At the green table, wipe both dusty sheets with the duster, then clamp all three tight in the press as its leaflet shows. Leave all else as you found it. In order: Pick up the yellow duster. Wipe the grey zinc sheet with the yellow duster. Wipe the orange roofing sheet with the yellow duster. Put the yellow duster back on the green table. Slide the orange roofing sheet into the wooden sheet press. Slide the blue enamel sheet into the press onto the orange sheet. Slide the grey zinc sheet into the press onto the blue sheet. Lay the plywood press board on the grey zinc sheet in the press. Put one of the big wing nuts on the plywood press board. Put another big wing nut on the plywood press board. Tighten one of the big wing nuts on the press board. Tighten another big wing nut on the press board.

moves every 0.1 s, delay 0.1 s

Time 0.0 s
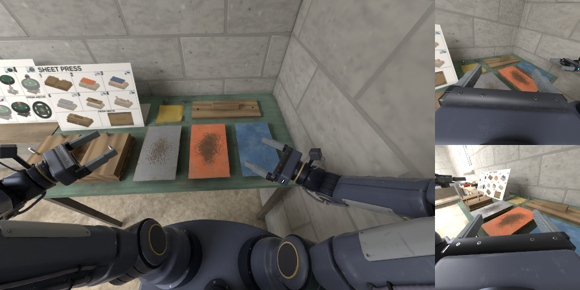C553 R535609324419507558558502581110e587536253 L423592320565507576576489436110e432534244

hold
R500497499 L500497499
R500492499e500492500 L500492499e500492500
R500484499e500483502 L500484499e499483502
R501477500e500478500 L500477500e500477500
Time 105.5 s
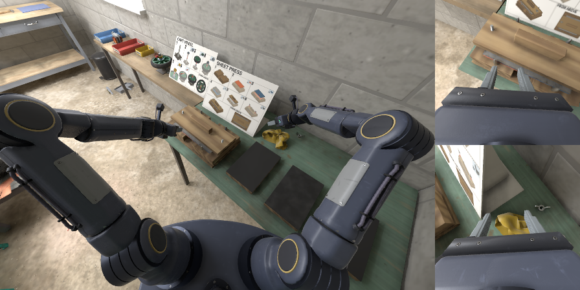C553 R585656404477578558595505531072e598567303 L452648386526571566593500463044e416552295

R543519524499509497500e501531520
R535521526498509497500e495534523
R523519525499509497500e490532523
R511512516
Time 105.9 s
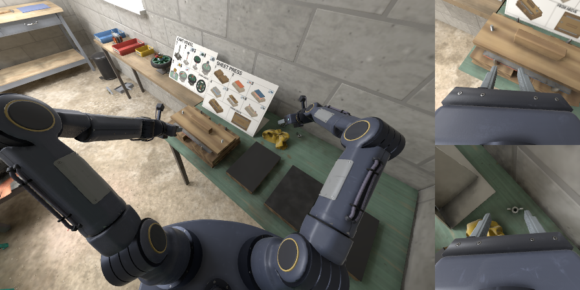C553 R602664414487580558598502519072e599580311 L452648386526571566593500464044e416552295

hold
R500498500
hold
hold
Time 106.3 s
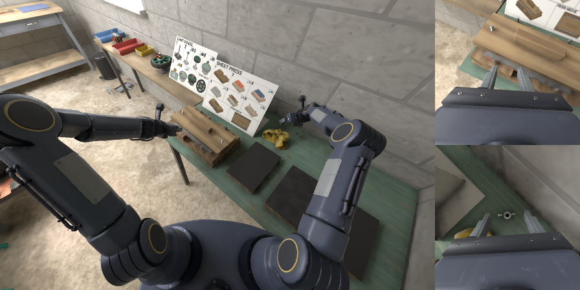C553 R606667418491580559599501514072e597584314 L452648386526571566593500463044e417551295

hold
hold
R499499498
hold
R499499499
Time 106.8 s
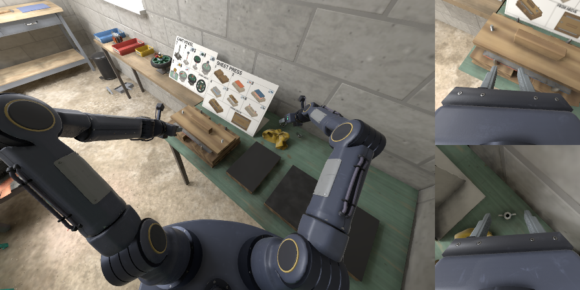C553 R605667418491580559599500514072e597584314 L452648386526571566593500463044e417551295

hold
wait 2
R499507502499501500500
R499516505
R498521506
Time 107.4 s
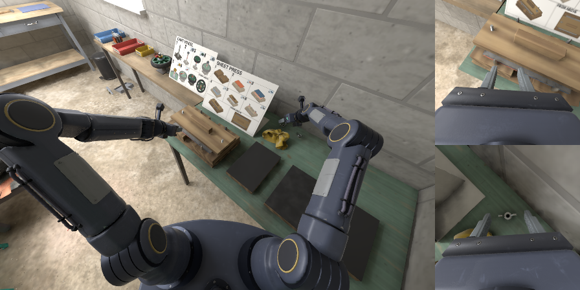C553 R605669419491581558599501514072e596585315 L452648386526571566593500463044e417551295

R500520504500500499500
R500515502
R500510501500500499460
R499505500500500500460
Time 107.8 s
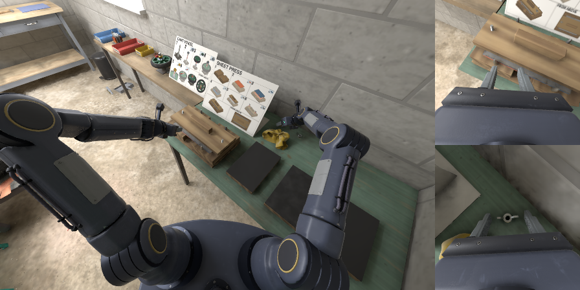C553 R605677421492581558599500514072e595592318 L452648386526571566593500463044e417551295

R499501500501500500460
R500500500501500500460
R500499499500500500460
R500499499500500500490
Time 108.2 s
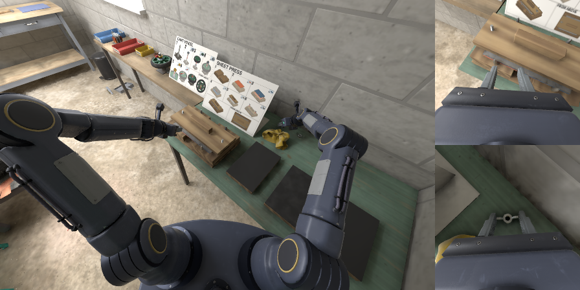C553 R605678421492581558599500514048e595594319 L452648386526571566593500463044e417551295

R500499499500500500490
R500499499500500500490
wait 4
R500485499 L505485498500502500500
R497471497 L513472498500503500500
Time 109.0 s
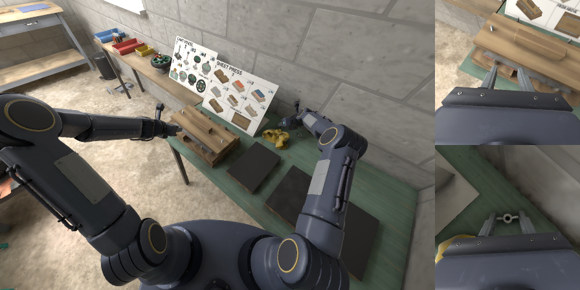C553 R605678421492581558599500514048e595594319 L452648386526571566593500463044e417551295

R483465488501496501500 L526470497500504500500
R467472478502491502500 L533483495500504500500
R457478473502490503500 L524493496500503500500
R455484470502492502500 L509498498
